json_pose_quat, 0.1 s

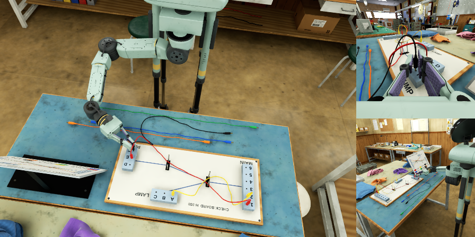R 729 -135 884, 53 84 -10, 84 -54 0, 10. Base. Camera 1247 90 1860, -58 -3 -82, -14 99 5
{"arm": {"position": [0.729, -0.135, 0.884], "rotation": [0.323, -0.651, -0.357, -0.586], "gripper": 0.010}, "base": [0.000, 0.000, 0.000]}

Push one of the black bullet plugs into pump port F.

{"arm": {"position": [0.729, -0.135, 0.878], "rotation": [0.323, -0.652, -0.357, -0.586], "gripper": 0.000}}
